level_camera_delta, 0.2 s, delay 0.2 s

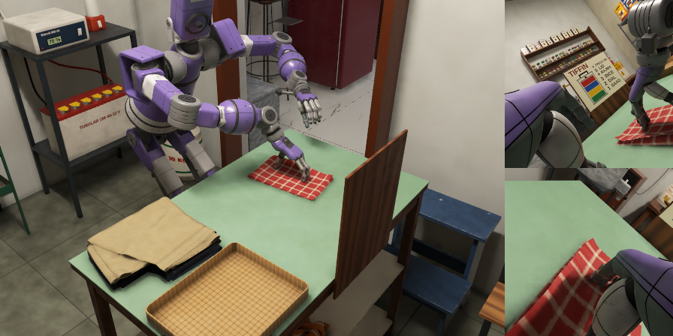R 121 948 1450, -3 100 1, 88 3 -48, 96, tips 15 -12 123, 21 105 125, 4 109 125, -12 107 121. L 199 848 1631, 16 77 -62, -18 64 74, 48, tips 15 -15 125, 21 -79 125, 4 -79 125, -13 -79 121. Base. Camera 1766, -1 54 84, 100 2 0

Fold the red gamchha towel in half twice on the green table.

R480503515501480501500t500501500i500502499m500494502r500499500 L500500500500500500499t500500500r500500500
